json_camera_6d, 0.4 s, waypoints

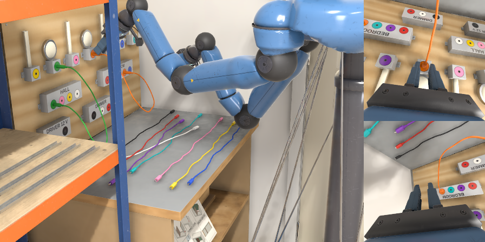R -41 -189 2037, -57 45 68, -66 25 -71, 21. L -296 -261 1856, -64 59 49, -39 29 -87, 24. Base. Camera 690, -2 -95 -32
{"right": {"position": [-0.041, -0.189, 2.037], "rotation": [0.495, 0.855, -0.153, -0.655, 0.251, -0.712], "gripper": 0.021}, "left": {"position": [-0.296, -0.261, 1.856], "rotation": [0.661, 0.749, -0.044, -0.391, 0.294, -0.872], "gripper": 0.024}, "base": [0.000, 0.000, 0.000]}

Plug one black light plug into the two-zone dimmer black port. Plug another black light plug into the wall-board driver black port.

{"right": {"position": [-0.021, -0.148, 2.111], "rotation": [0.343, 0.884, -0.318, -0.871, 0.172, -0.460], "gripper": 0.000}, "left": {"position": [-0.202, -0.268, 1.811], "rotation": [0.556, 0.831, 0.027, -0.392, 0.291, -0.873], "gripper": 0.024}, "base": [0.000, 0.000, 0.000]}
